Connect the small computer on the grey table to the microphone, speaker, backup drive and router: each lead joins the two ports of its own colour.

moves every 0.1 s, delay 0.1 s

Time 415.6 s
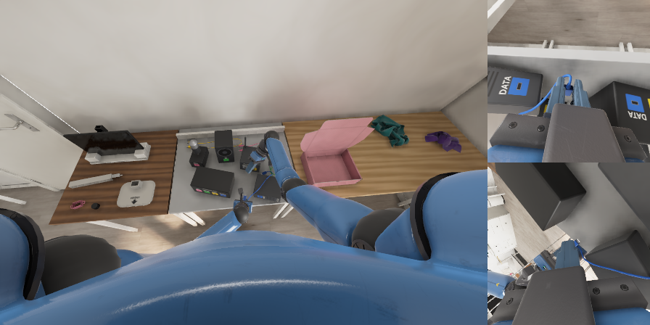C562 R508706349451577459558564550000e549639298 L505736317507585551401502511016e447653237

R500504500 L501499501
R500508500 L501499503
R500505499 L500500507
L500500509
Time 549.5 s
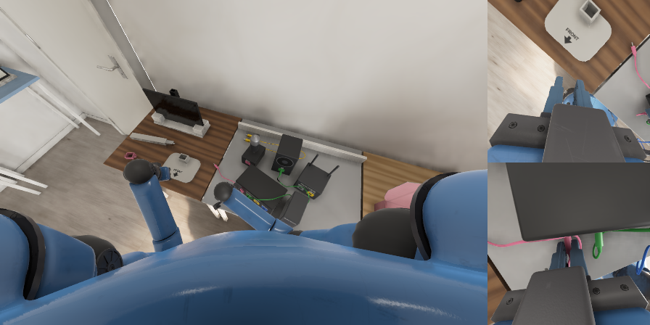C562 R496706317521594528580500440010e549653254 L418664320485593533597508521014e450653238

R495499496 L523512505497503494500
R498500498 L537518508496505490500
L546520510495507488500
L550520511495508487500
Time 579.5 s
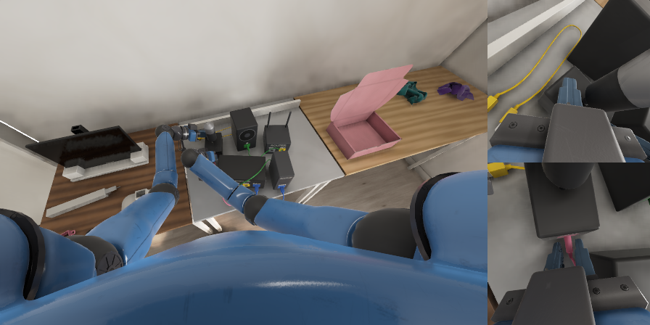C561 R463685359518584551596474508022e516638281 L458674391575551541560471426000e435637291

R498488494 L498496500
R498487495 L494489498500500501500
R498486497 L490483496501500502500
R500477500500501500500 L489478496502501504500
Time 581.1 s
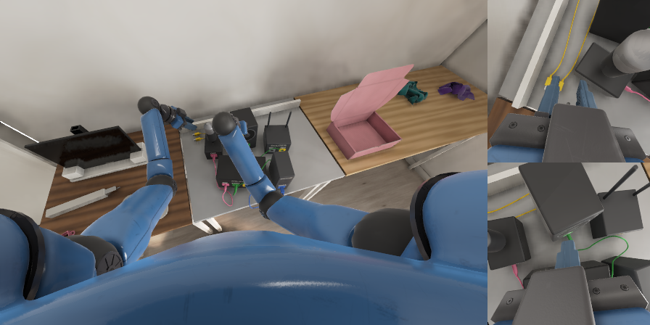C562 R503648370522583551597475499000e529641285 L438660391543583535548512413031e434632296

R543527509496503500500 L486537502500506515500
R537532508496503500500 L488538502499506513500
R530534507497502500500 L490534502499505510500
R522527506498501500500 L492525501500503507500
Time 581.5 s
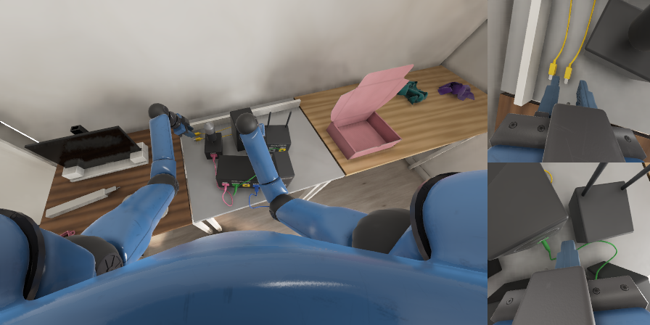C562 R521660374523586545597475497000e539645284 L432676392527591530535520409031e435632297

R513517504499501500500 L495515500500502505500
R506508501 L498507499
hold
hold
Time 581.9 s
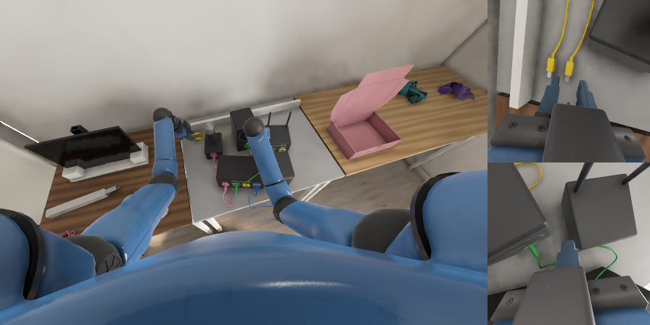C562 R526667376524587544597475496000e542646282 L431682392523593529532521408031e436632297

hold
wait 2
R500499500
R500498500
hold
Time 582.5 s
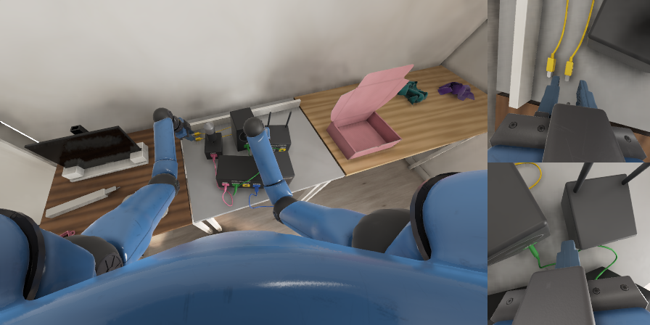C562 R526666376524587544597475496000e542646283 L431682392523593529532521408031e436632297

hold
R500500500
hold
R500502500
R501506501
R501513502
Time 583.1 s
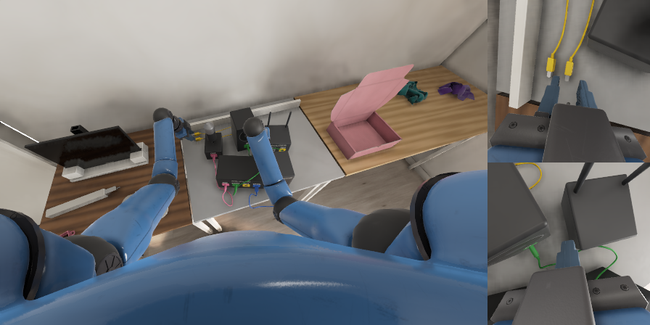C562 R526667376524587544597475496000e542646283 L431682392523593529532521408031e436632297

R502519503
R504522504
R505520504
R507514502
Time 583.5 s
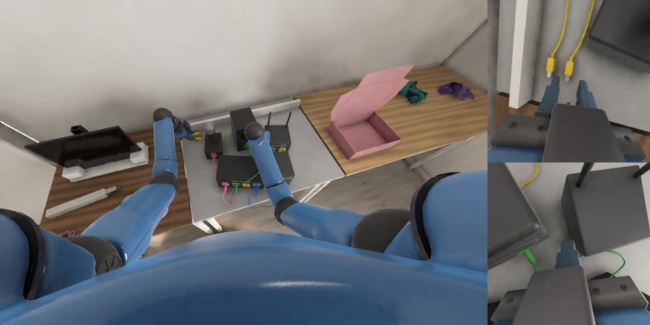C562 R528677378524587544597475496000e544647281 L431682392523593529532521408031e436632297

R510507500
R511502500
R512500500
R514500501500500499500
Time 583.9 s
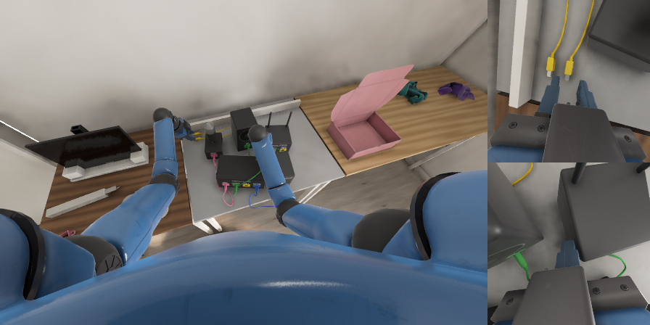C561 R531678378523587544597476496000e545647280 L431682392523593530532522408031e436632297

R516500502
R516501502
R516502502 L502500501
R515501502
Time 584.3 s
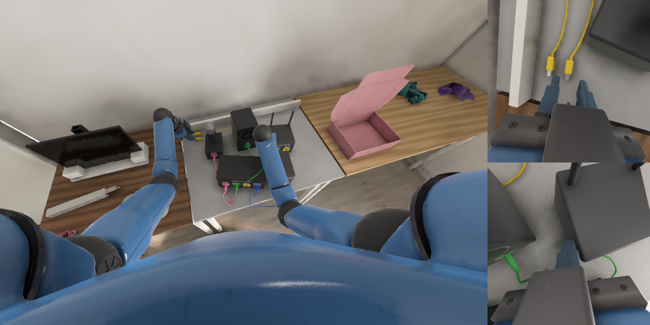C561 R536678378523587544597476497000e547648280 L431682392523593530532522408031e436632297

R513502502
R508501501
R503500500
R498496500
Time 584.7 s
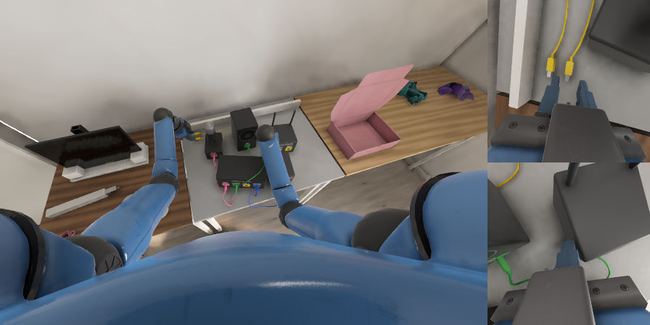C562 R538678378524587544597475497000e548648279 L431682392523593529532521408031e436632297

R494489499
R492482497
R494477495
R496478495
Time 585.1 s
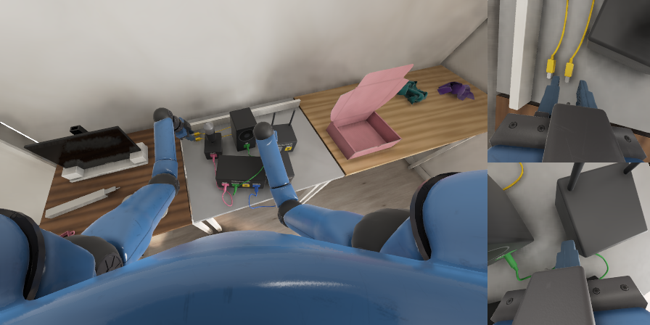C562 R536673377524587544597475496000e547648280 L431682392523593529532521408031e436632297

R498485497
R499492499
hold
hold
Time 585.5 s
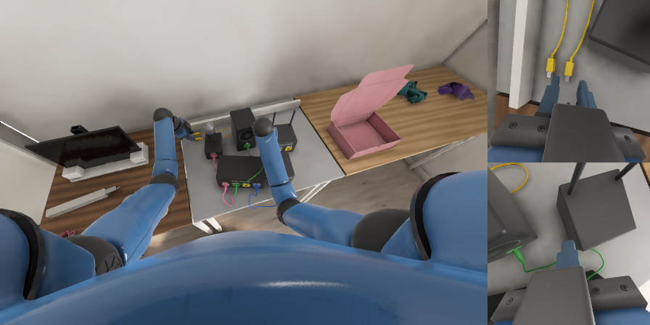C562 R535667376524587544597475496000e546647281 L431682392523593529532521408031e436632297

hold
hold
R500502499499499496500
R500505500498499490500
R500510501497498484500
